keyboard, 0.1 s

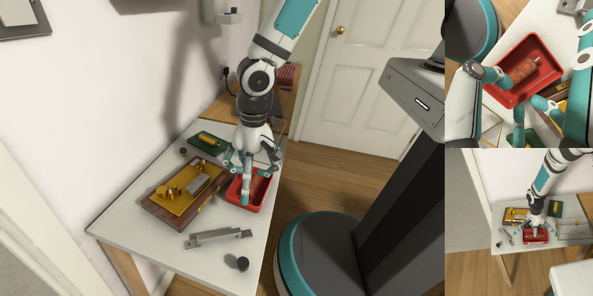R 82 378 415, 5 100 -3, -85 6 52, 37, tips 0 -27 133, 112 -36 130, 16 21 132, -15 21 132, -111 -36 131. Camera 443, 1 59 81, 100 -2 0

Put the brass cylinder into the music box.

> a10 r9 w18 e7
